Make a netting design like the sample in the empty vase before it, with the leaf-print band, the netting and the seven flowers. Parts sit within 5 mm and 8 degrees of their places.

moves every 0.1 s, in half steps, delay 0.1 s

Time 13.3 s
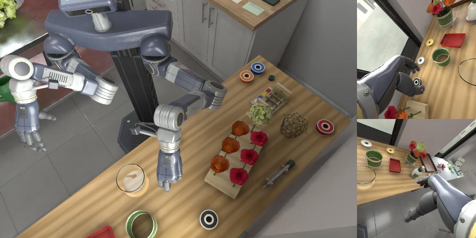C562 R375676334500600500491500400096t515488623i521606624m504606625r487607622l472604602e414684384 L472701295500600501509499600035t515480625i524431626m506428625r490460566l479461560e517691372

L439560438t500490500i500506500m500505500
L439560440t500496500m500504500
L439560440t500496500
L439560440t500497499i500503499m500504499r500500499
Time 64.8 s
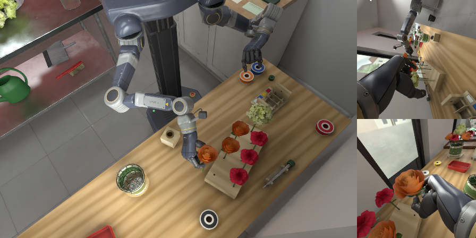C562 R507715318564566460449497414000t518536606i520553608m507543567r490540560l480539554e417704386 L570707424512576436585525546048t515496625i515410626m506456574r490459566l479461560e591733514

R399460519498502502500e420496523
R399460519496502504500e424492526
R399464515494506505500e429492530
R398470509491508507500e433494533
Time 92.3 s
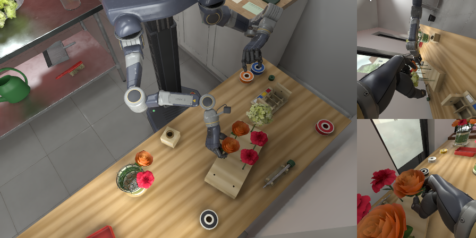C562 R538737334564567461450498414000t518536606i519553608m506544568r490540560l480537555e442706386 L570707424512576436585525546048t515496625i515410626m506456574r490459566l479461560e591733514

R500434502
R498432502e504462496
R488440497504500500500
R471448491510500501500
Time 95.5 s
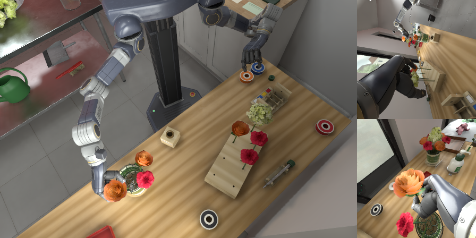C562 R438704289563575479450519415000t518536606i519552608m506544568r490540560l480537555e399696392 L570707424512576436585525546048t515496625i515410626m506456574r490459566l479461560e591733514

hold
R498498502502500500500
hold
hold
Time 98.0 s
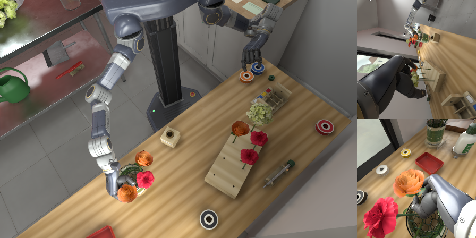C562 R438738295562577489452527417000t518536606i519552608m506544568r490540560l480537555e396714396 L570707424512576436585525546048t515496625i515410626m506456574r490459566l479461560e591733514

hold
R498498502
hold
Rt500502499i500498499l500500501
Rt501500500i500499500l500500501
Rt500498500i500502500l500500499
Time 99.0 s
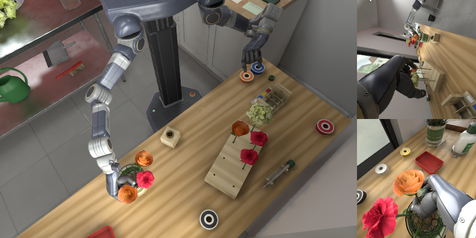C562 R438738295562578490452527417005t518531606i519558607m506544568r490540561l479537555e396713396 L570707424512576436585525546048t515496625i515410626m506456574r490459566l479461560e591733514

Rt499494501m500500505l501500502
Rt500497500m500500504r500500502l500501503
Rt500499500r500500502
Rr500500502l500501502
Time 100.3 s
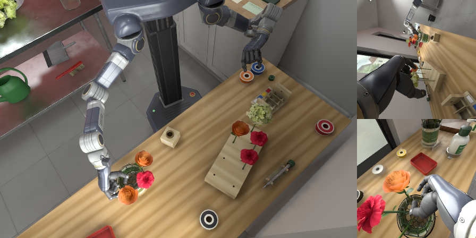C562 R428732302562578489452527417017t517524606i517569608m506543574r490540566l478539559e390713401 L570707424512576436585525546048t515496625i515410626m506456574r490459566l479461560e591733514

R507432546
R530422551498498500500
R550422553498496498500
R566430549498496498500e501474492
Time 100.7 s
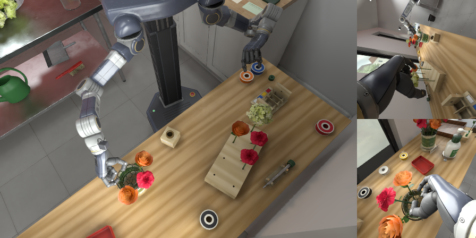C562 R434718311562577489452526416017t517524606i517569608m506543574r490540566l478539559e386710403 L570707424512576436585525546048t515496625i515410626m506456574r490459566l479461560e591733514

R581442540498496498500e510472485
R592456532498494498500e524480477
R599472526496492498500e533486472
R604486517494492497500e537490472
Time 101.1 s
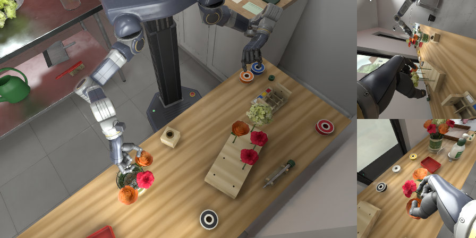C562 R454708318564576490456525414017t517524606i517569608m506543574r490540566l478539559e390705398 L570707424512576436585525546048t515496625i515410626m506456574r490459566l479461560e591733514

R606500511494490497500
R603510505494490497500
R603520501491490495500
R602528499489488495500e550516479
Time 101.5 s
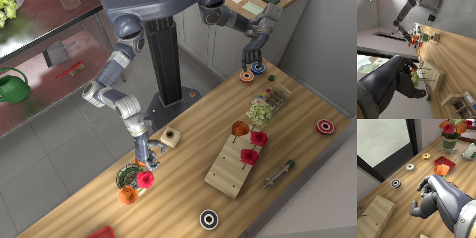C562 R477710319566574490463521409017t517524606i517569608m506543574r490540566l478539559e400706393 L570707424512576436585525546048t515496625i515410626m506456574r490459566l479461560e591733514

R600532497489486495500e548518483
R596536498489486495500e551520485
R596540498487486495500e551526488
R596542498487484493500e551530492
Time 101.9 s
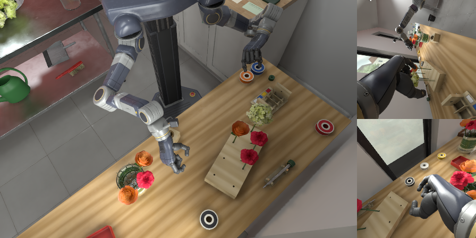C562 R502719318570571492476513404017t517524606i517569608m506543574r490540566l478539559e411711389 L570707424512576436585525546048t515496625i515410626m506456574r490459566l479461560e591733514

R597544502487482493500e552528494
R595546504485482494500e552526496
R593544506485482494500e552526498
R594544510485482494500e554524500
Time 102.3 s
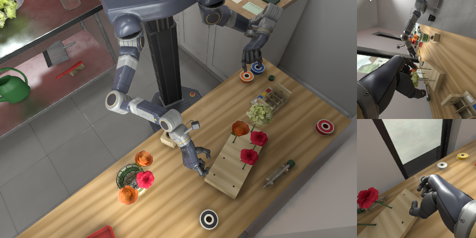C562 R524729319574567496490504401017t517524606i517569608m506543574r490540566l478539559e423716388 L570708424512576436585525546048t515496625i515410626m506456574r490459566l479461560e591733514

R588540513485484494500
R578534514489488495500
R560528512492492497500
R539516510
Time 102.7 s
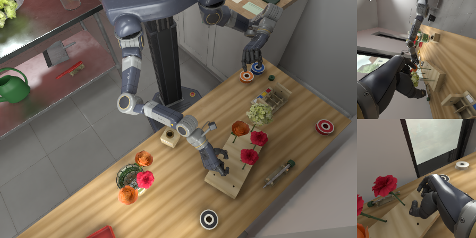C562 R540736322576564497499497400017t517524606i517569608m506543574r490540566l478539559e434720389 L570707424512576436585525546048t515496625i515410626m506456574r490459566l479461560e591733514

R519508506498498498500
R506500503
hold
hold
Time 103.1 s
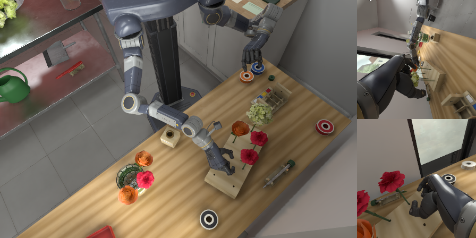C562 R542737322577564497500496400017t517524606i517569608m506543574r490540566l478539559e436721389 L570707424512576436585525546048t515496625i515410626m506456574r490459566l479461560e591733514

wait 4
R514500502500502500500t500501500i500499500
R534502502500506500500t500504499i500496499m500500499r500501498l500500499e536488498
R542502501500506498500t500501500i500499500m499500500r500501500l501500500
R540500502500504498500t500504499i500497499m500500499r500500499l501500499
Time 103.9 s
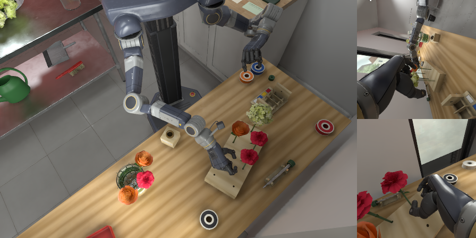C562 R549738322577564495497497400014t517526606i517567607m506543574r490541565l479539559e442719389 L570707424512576436585525546048t515496625i515410626m506456574r490459566l479461560e591733514

R534498500498504500500t500499500i500499500m500500501r500500501l500500501
R526498501t500502499i501497499m500500499r500500499l500500499
R520500502t500499500i500499500m500500501r500500501l500500501
R516500500t500503500i500497500m500500499r500500499l500500499
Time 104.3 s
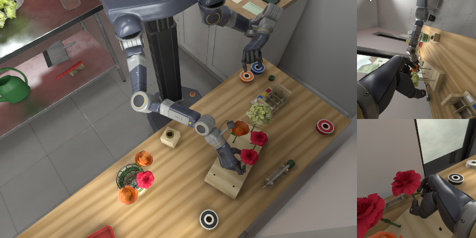C562 R556738322577564494495496400012t517527605i518565607m506543573r490540565l479539559e449718390 L570707424512576436585525546048t515496625i515410626m506456574r490459566l479461560e591733514

Rt500500501i499501501m500500501r500500501l500500501
R500498502
hold
Ri500501500
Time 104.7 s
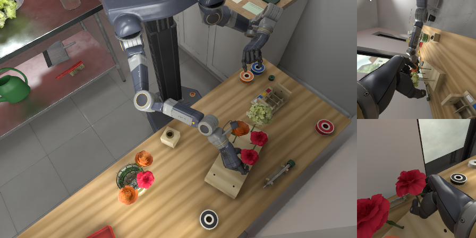C562 R557738322577564493495496400012t517528606i517566608m506543574r490540566l479539560e450717390 L570707424512576436585525546048t515496625i515410626m506456574r490459566l479461560e591733514

Rt500504500i500496500
Rt500505500i500495500
hold
Ri500495500
Ri500495500
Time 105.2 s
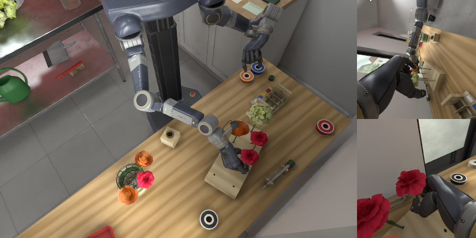C562 R557738322577564493495496400005t517532606i518561608m506543574r490540566l479539560e450717390 L570707424512576436585525546048t515496625i515410626m506456574r490459566l479461560e591733514

Rt500501500i501495500
Rt500502500i501494500
Rt500503500i501495500
Rt500504500i500495499
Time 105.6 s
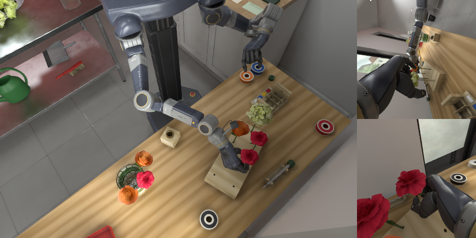C562 R557738322577564493495496400000t517534607i519555608m506543574r490540566l479539560e450717390 L570707424512576436585525546048t515496625i515410626m506456574r490459566l479461560e591733514

Ri500496499
Rt500500499i500498499
Rt501502498i501496498m500500498r500500498l500500498
Ri501496497m500500497r500500497l501500497
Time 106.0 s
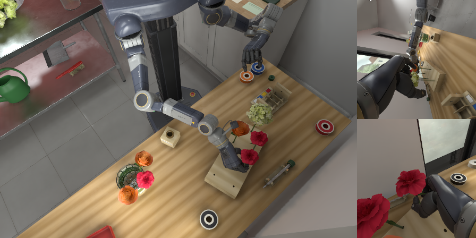C562 R557738322577564493495496400000t517535606i519553608m506543573r490540565l479539559e450717390 L570707424512576436585525546048t515496625i515410626m506456574r490459566l479461560e591733514

Rt501504498i501495498m500500497
Rm500500497r500500497l501500497
Rm500500497r500500497
Rm500500497l500500498
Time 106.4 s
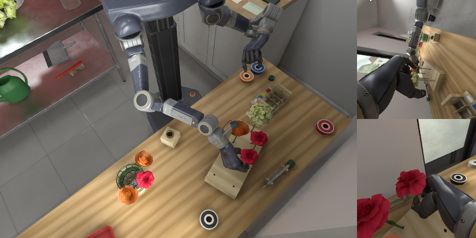C562 R557738322577564493495496400000t518535606i519552608m506543569r491540562l479539555e450717390 L570707424512576436585525546048t515496625i515410626m506456574r490459566l479461560e591733514

Rm500500497r499500498l501499499
hold
hold
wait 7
R496472502
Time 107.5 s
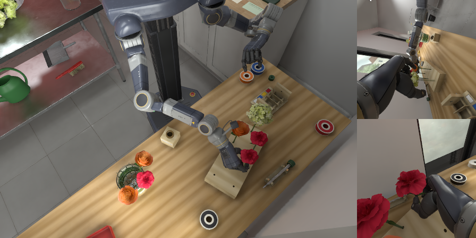C562 R557738322577564494495496400000t518536606i519552608m506543567r490540560l480538555e450717390 L570707424512576436585525546048t515496625i515410626m506456574r490459566l479461560e591733514

R496444504
R496432504e501466490
R494438505e499464490
R482450504502500500500
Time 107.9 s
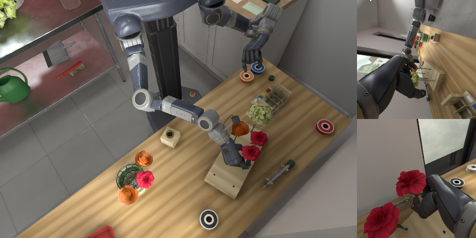C562 R557725323577564493495496400000t518536606i519552608m506543567r490540560l480538555e450711388 L570707424512576436585525546048t515496625i515410626m506456574r490459566l479461560e591733514

R466464500
R439466496502502498500
R415462497502504498500
R401458497502504498500e423502494
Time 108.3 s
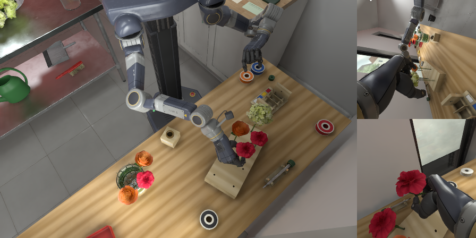C562 R542716322577563493492497400000t518536606i519552608m506543567r490540560l480538555e440711386 L570708424512576436585525546048t515496625i515410626m506456574r490459566l479461560e591733514

R399456497504502498500e425494496
R399456497504502498500e428496502
R401456497e432496505
R403456494502502500500e436492507
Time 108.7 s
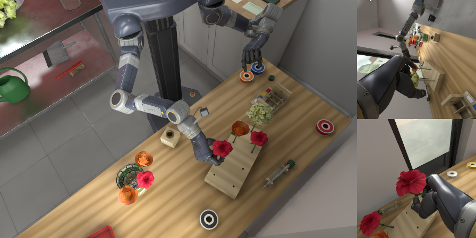C562 R520707320578562492491499400000t518536606i519552608m506543567r490540560l480538555e423710387 L570707424512576436585525546048t515496625i515410626m506456574r490459566l479461560e591733514

R403454494504504498500e439488509
R401454495504504498500
R401454495
R403454492502502498500
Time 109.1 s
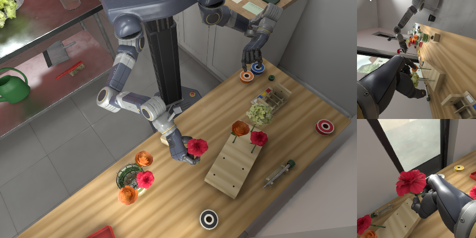C562 R501698319578561491488501401000t518536606i519552608m506543567r490540560l480538555e409708389 L570707424512576436585525546048t515496625i515410626m506456574r490459566l479461560e591733514

R403454492504504498500e451482515
R403454492504506498500
R402454490504506498500
R402458488506506497500
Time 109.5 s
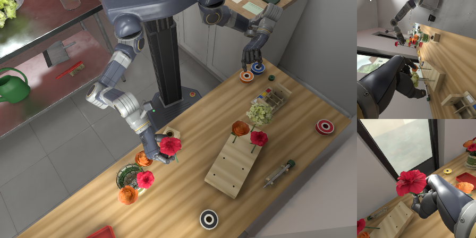C562 R477687316579560490484505401000t518536606i519552608m506543567r490540560l480538555e399705393 L570707424512576436585525546048t515496625i515410626m506456574r490459566l479461560e591733514

R402460486506506497500e465478516
R402464484504506498500e467476516
R399468481506506497500e475482515
R399478477506508495500e481484510
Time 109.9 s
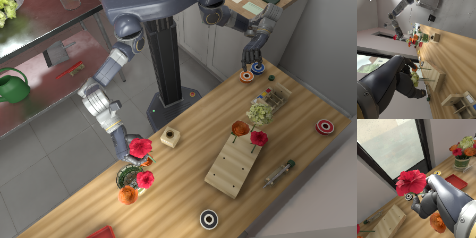C562 R455679312580558488479509403000t518536606i519552608m506543567r490540560l480538555e392700396 L570707424512576436585525546048t515496625i515410626m506456574r490459566l479461560e591732514

R401492474508510495500e481488512
R402514470508510495500e485496510
R408534466508510495500e491506507
R418554465508510495500e493514507
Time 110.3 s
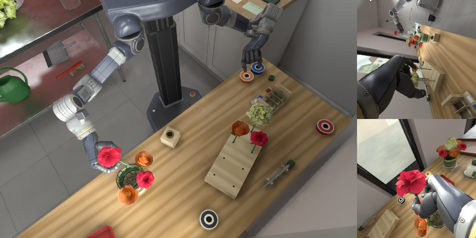C562 R434684304582556486473516405000t518536606i519552608m506543567r490540560l480538555e389699398 L570707424512576436585525546048t515496625i515410626m506456574r490459566l479461560e591733514

R430568467506510495500
R440574470504510498500
R451574475504508498500
R466560484504506498500
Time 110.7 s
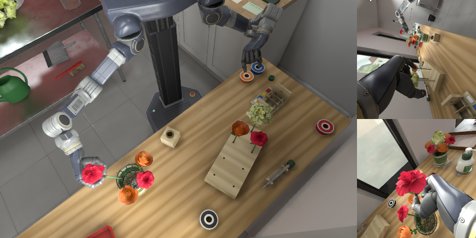C562 R422700297582554483467521408000t518536606i519552608m506543567r490540560l480538555e388705400 L570707424512576436585525546048t515496625i515410626m506456574r490459566l479461560e591733514

R479542490
R490520497502502500500
hold
hold
